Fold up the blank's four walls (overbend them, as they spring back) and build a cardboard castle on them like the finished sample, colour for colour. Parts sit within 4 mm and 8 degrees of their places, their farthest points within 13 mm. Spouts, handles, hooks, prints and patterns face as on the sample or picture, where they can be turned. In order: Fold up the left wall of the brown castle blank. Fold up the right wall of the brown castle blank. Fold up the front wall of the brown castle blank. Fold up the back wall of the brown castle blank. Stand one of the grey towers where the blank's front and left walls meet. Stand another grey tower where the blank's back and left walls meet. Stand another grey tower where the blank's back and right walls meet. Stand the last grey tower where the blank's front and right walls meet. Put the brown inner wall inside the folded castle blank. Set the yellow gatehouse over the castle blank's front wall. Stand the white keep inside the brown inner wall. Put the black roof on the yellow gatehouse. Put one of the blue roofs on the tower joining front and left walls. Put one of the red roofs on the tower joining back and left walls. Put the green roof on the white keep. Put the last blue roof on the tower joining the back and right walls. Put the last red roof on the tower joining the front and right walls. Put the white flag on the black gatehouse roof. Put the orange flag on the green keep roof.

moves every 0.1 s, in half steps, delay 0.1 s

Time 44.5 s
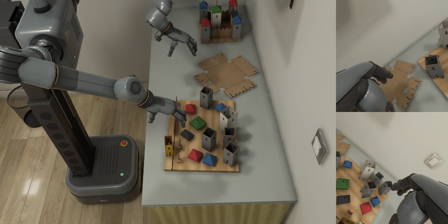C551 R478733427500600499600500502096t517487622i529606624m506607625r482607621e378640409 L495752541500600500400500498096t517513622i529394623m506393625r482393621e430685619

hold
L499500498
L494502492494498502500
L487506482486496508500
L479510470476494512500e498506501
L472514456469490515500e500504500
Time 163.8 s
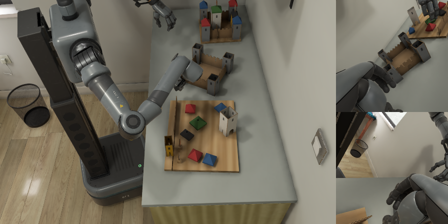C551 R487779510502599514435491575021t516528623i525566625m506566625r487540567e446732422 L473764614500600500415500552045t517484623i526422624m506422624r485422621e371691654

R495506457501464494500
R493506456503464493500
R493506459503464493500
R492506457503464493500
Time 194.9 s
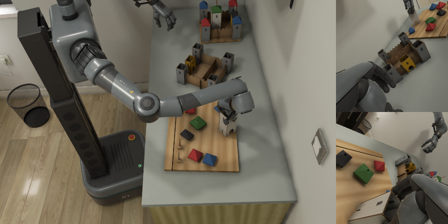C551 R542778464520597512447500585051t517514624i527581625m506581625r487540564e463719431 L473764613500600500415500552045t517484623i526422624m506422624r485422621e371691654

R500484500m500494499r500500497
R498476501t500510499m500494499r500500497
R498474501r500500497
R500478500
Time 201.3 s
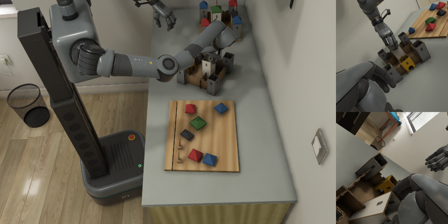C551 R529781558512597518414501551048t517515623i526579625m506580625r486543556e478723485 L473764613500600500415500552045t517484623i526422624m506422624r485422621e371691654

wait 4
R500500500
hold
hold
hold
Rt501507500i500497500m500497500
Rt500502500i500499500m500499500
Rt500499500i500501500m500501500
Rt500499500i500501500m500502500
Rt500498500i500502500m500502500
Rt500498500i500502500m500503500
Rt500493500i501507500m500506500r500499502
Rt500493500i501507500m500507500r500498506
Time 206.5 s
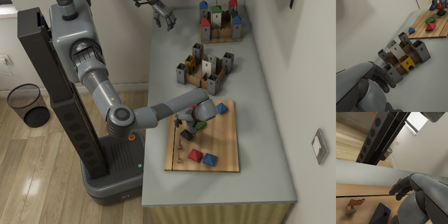C551 R495793458500600499428500570071t517503624i528590625m506591625r487540566e441713412 L473764614500600500415500552045t517484623i526422624m506422624r485422621e371691654

R500540500t500501500i500499500m500499500r500500501e509520509
R500538500t500504500i500497500m500497500r500500499e506520508
R498530501t500501500r500500501
R500520500t500502500
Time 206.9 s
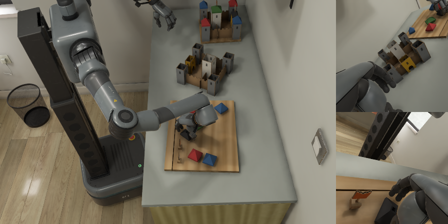C551 R496801458499600499428500570064t517507624i527587625m506588625r487540566e442717414 L473764614500600500415500552045t517484623i526422624m506422624r485422621e371691654

R500510500t500507500i500497500m500496500r500500499
Rt500501500i500499500m500499500r500500501
Rt500499500r500500501
Ri500501500r500500501
Rt500502500i500497500m500497500
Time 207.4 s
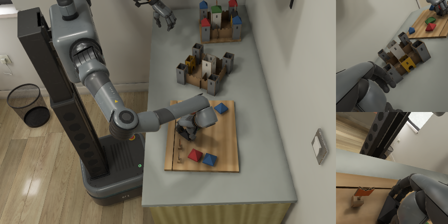C551 R495803458500600499428500570059t517509624i527585625m506585625r487540567e442719414 L473764614500600500415500552045t517484623i526422624m506422624r485422621e371691654

Rt500504500i500495500m500495500
Rt500504500m500495500
Rt500504500i500495500m500495500
Rt500499500i500499500m500499500
Rt500504500i500499500m500499500r500500499
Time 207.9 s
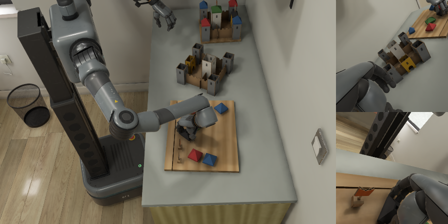C551 R495803458500600499428500570053t517511624i527580625m506580625r487540567e442719414 L473764613500600500415500552045t517484623i526422624m506422624r485422621e371691654

Rt501509499i500497500m500497499r500500497
Rt501512499i500496500m500496499
R500498500t501510499r500500497
R500494500t500511499i499493499m500493499r500500497
R500488500r500500497
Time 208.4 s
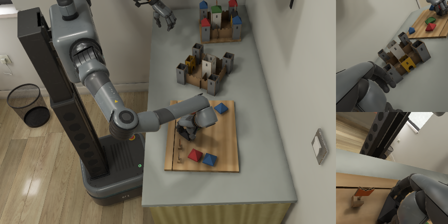C551 R496803458500600499428500570051t517513624i527581625m506581625r487540564e442719414 L473764613500600500415500552045t517484623i526422624m506422624r485422621e371691654

R500478500r500500497
R498472501t501511499m500494499r500500497
R498476501
R500484500r500501498
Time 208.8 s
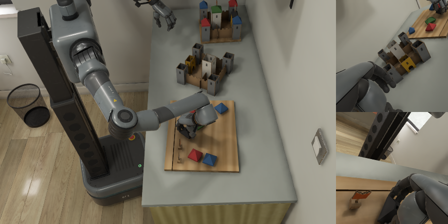C551 R495798458500600499428500570050t516513624i527579625m506580625r487540559e442716413 L473764613500600500415500552045t517484623i526422624m506422624r485422621e371691654

hold
R500498500
Rr500501499
hold
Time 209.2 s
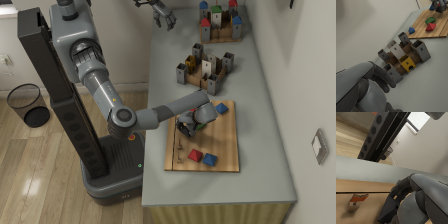C551 R496797458500600499428500570050t516513624i527579625m506580625r487542557e442715413 L473764613500600500415500552045t517484623i526422624m506422624r485422621e371691654

R500498500
R500492503
R500482507500502500500
R501476526500510500500
R503472549500518500500
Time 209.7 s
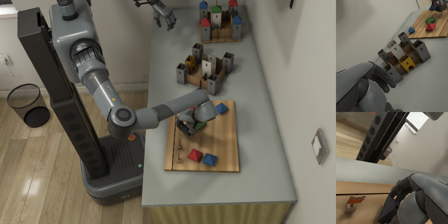C551 R496794459500600499429500571050t516513624i527579625m506580625r487542557e441714413 L473764613500600500415500552045t517484623i526422624m506422624r485422621e371691654

R507472576500526500500
R508474595500532500500
R506476603500534500500
R506476603502536499500e519508513
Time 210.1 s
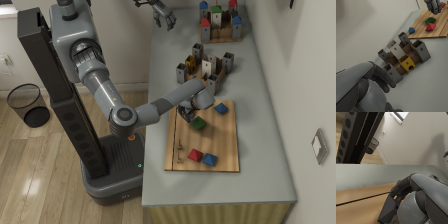C551 R497788479499600498448501585050t516513624i527579625m506580625r487542557e444716414 L473764614500600500415500552045t517484623i526422624m506422624r485422621e371691654

R506474603502536499500
R506474603502536499500
R506476603502534499500
R508476602502534499500
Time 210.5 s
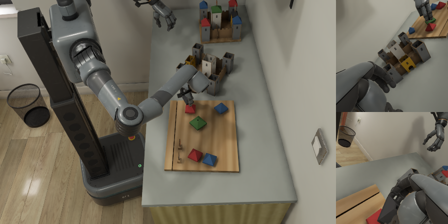C551 R499783501500600499472501596050t516513624i527579625m506580625r487542557e449719418 L473764613500600500415500552045t517484623i526422624m506422624r485422621e371691654

R508476602500536500500
R506474603500536500500
R506474603502536499500
R509476604502536499500
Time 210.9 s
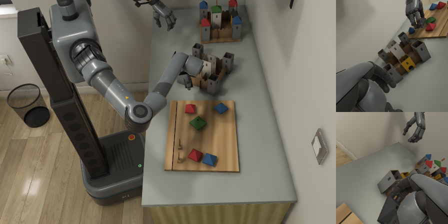C551 R501778523499600498498502600050t516513624i527579625m506580625r487542557e456724426 L473764614500600500415500552045t517484623i526422624m506422624r485422621e371691654

R507476605502536499500
R508476602502536499500
R508476602500536497500
R508476602500536497500
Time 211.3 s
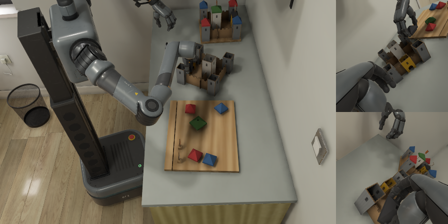C551 R503773543499600499521501598050t516513624i527579625m506580625r487542557e462730436 L473764614500600500415500552045t517484623i526422624m506422624r485422621e371691654

R508480602500536500500
R508486599500534500500
R507508587500530497500
R505530570500524497500
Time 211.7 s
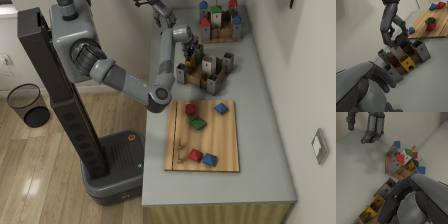C551 R505770566499600499547501588050t516513624i527579625m506580625r487542557e470736460 L473764614500600500415500552045t517484623i526422624m506422624r485422621e371691654

R502548545499516498500
R503552522499510498500
R502544506
R501530502
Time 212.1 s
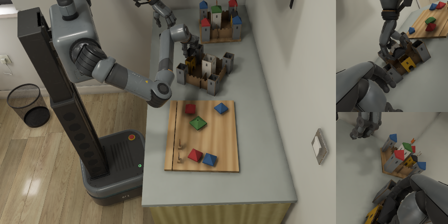C551 R506780573500600499554501584050t516513624i527579625m506580625r487542557e469741467 L473764614500600500415500552045t517484623i526422624m506422624r485422621e371691654

R500516500
hold
hold
hold
R499506498
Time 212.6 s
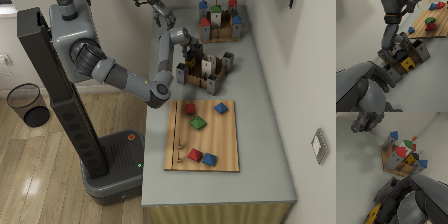C551 R506782573500600499554501584050t516513624i527579625m506580625r487542557e468742467 L473764614500600500415500552045t517484623i526422624m506422624r485422621e371691654

R499512498498502501500
R500516500
R500516500
R502516499
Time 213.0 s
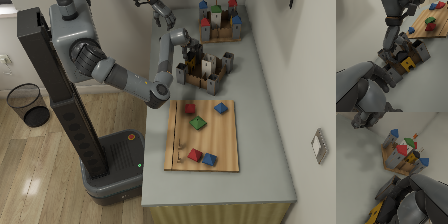C551 R505784573500600498555502584050t516513624i527579625m506580625r487542557e467742467 L473764614500600500415500552045t517484623i526422624m506422624r485422621e371691654

R502514499
R500514497
R498514497
hold
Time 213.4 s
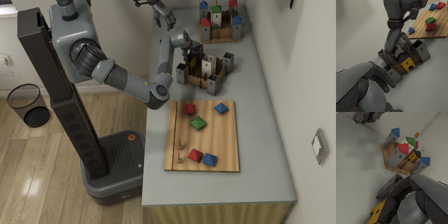C551 R505787573500600498555501584050t516513624i527579624m506580625r487542557e467744467 L473764613500600500415500552045t517484623i526422624m506422624r485422621e371691654

hold
Rt502511499i500495500r500501499
R500504497
Rt502508499i500496499m500496499
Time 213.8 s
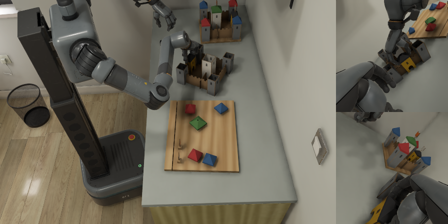C551 R505787573500600498555502584050t517513624i527580625m506580625r486543557e466744467 L473764614500600500415500552045t517484623i526422624m506422624r485422621e371691654

Rt500503500i500498500m500499500r500499500
Rt499499500i500501500m500501500r500499501
Rt499499500m500501500
Rt500498500i500502500m500502500
Rt500498500i500502500m500502500
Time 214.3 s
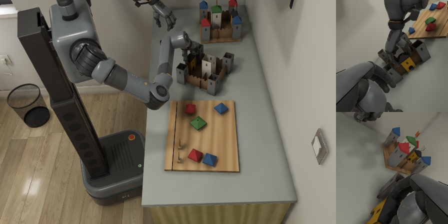C551 R505788573500600498555502584053t516511623i527581625m506581625r487542557e466744467 L473764614500600500415500552045t517484623i526422624m506422624r485422621e371691654

Rt500495500i501506500m500506500r500500501
Rt500495500m500506500r500499505
Ri500504500r500499505
Ri500502500r500499506
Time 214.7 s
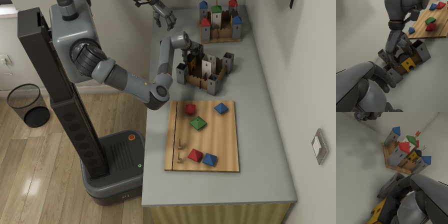C551 R505788572500600498555502584063t516507624i527586625m506586625r487542559e466744467 L473764614500600500415500552045t517484623i526422624m506422624r485422621e371691654

R500498500t500498500i500502500m500502500r500499505
R500488500i500502500
R500474500
R500456497r500500501
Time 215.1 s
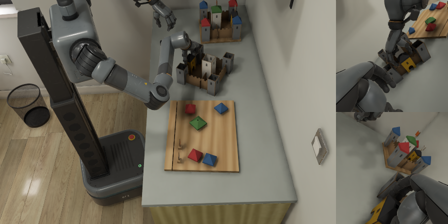C551 R505787572500600498555502584068t516504624i527589625m506589625r487540566e467744467 L473764614500600500415500552045t517484623i526422624m506422624r485422621e371691654

R503440490500502500500t500501500i500499500m500499500e518474490
R510428476500504500500
R517428459500506500500
R527444434500508500500
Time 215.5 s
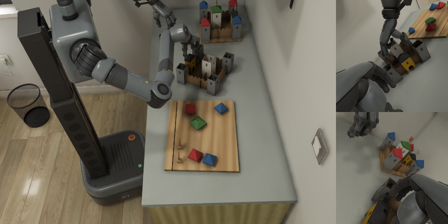C551 R507775570500600498556502583067t516505624i527588625m506589625r487540567e470739464 L473764614500600500415500552045t517484623i526422624m506422624r485422621e371691654

R538468415500512500500
R544492403500514500500
R545508400500514500500
R543514404501514502500
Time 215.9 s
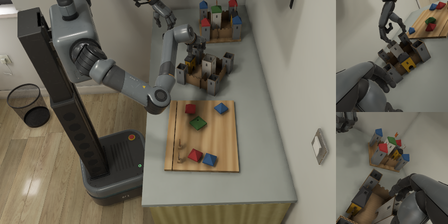C551 R514767553500600499563501578067t516505624i527588625m506589625r487540567e468735452 L473764614500600500415500552045t517484623i526422624m506422624r485422621e371691654

R543514404500514500500
R544516403500514500500
R544516403500514500500
R545516400500514500500e472478449
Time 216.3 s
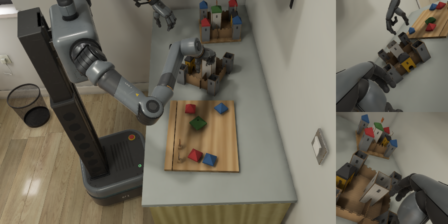C551 R524771530500600499571501570067t516505624i527588625m506589625r487540567e459732435 L473764614500600500415500552045t517484623i526422624m506422624r485422621e371691654

R543516401500514500500e474472452
R544518403500514500500
R542522407500514500500
R538536418500512500500
